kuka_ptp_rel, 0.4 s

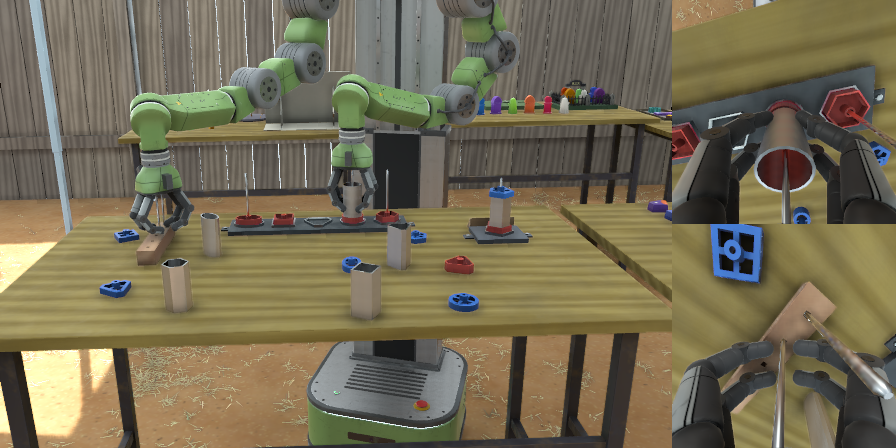R joints 21 17 44 30 145 112 -26, 568 -380 33, 1 2 -100, -86 52 1, 19, tips 18 -18 131, 18 17 131, -18 17 131, -18 -16 130. L joints -40 -34 67 71 48 -132 3, 338 -19 54, 0 0 -100, -9 100 -1, 23, tips 20 19 146, 18 -19 145, -18 -17 144, -18 19 145. Torso joints 776. Base. Camera 1731 385 478, -91 -29 -31, -30 95 -2

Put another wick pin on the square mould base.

R: PTP_REL {A1 0.05, A2 0.65, A3 -0.45, A4 -0.58, A5 -0.13, A6 0.17, A7 -0.12}
R: GRIP(7.4)
R: SET_thumb({thumb_x 0.0, thumb_y 6.4, thumb_z 0.8})
R: SET_index({index_x 0.0, index_y -5.1, index_z 0.1})
R: SET_middle({middle_x 0.0, middle_y -5.3, middle_z -0.1})
R: SET_ring({ring_x 0.0, ring_y 5.0, ring_z 0.9})
L: PTP_REL {A1 -0.13, A2 -0.38, A3 1.06, A4 -0.10, A5 0.61, A6 -0.94, A7 0.75}
L: GRIP(11.1)
L: SET_thumb({thumb_x 2.0, thumb_y 21.3, thumb_z 8.8})
L: SET_index({index_x 0.0, index_y -29.6, index_z 13.8})
L: SET_middle({middle_x 0.0, middle_y -27.7, middle_z 13.9})
L: SET_ring({ring_x 0.0, ring_y 29.8, ring_z 14.6})
